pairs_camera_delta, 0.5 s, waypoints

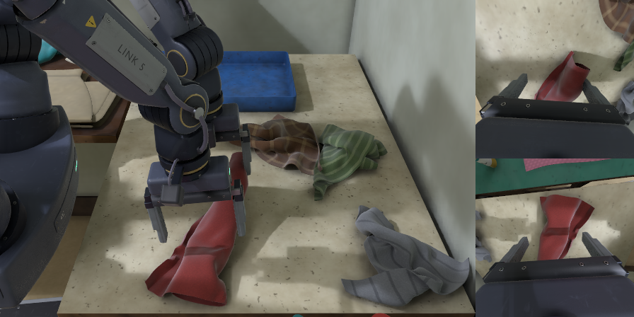R -55 109 747, 12 80 59, -99 9 7, 110. L -43 20 875, 10 80 59, 99 -8 -6, 110. Base. Camera 611, 0 -81 -59

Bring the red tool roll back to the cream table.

R: position x=-15 y=-2 z=-2 rotation rx=-0.2 ry=-0.2 rz=+0.8 | L: position x=-9 y=-2 z=-2 rotation rx=+0.0 ry=-0.1 rz=+0.0 grip=+1 | base forward=+0 left=+0 turn_left=+0.0
